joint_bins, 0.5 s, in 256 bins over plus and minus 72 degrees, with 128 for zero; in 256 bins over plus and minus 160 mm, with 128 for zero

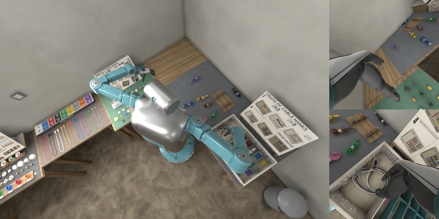R joints 64 118 -101 130 70 -40 49, 180 -455 147, -35 30 -89, 80 -39 -45, 18, tips 15 24 124, 15 69 126, 6 44 74. L joints 44 107 -45 133 99 -41 -4, 348 346 308, 0 0 -100, -83 56 0, 96, tips 15 12 123, 21 -106 124, 4 -106 125. Torso joints 374. Base. Camera -209 -330 1450, 27 32 -91, 45 -88 -17

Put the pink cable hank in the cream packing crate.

133 100 126 119 180 136 43 47 128 128 128 128 128 128 128 128 128 128 128 128 128 128 128 128 255 128 128 128 128 128 128 128 128 128 128 128 128 128
